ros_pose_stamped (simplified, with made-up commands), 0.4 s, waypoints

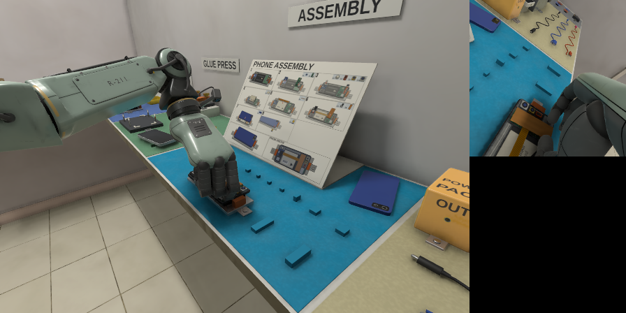R 469 136 27, 0 0 -100, 24 -97 0, 10, tips 22 36 129, 23 77 131, 8 53 89, -13 48 80. Camera 374 -263 301, 29 86 -43, 94 -34 -4
pose: {position: {x: 0.4687, y: 0.1357, z: 0.0272}, orientation: {x: 0.992, y: 0.123, z: 0.000, w: 0.001}}
gripper: {position: 0.0099}
thumb: {thumb_x: 0.0224, thumb_y: 0.0357, thumb_z: 0.1292}
index: {index_x: 0.0234, index_y: 0.0770, index_z: 0.1305}
middle: {middle_x: 0.0081, middle_y: 0.0525, middle_z: 0.0893}
ring: {ring_x: -0.0135, ring_y: 0.0484, ring_z: 0.0797}

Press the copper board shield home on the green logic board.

pose: {position: {x: 0.4679, y: 0.1403, z: 0.0273}, orientation: {x: 0.993, y: 0.122, z: 0.000, w: 0.001}}
gripper: {position: 0.0102}
thumb: {thumb_x: 0.0224, thumb_y: 0.0363, thumb_z: 0.1292}
index: {index_x: 0.0233, index_y: 0.0768, index_z: 0.1306}
middle: {middle_x: 0.0073, middle_y: 0.0525, middle_z: 0.0895}
ring: {ring_x: -0.0134, ring_y: 0.0488, ring_z: 0.0793}
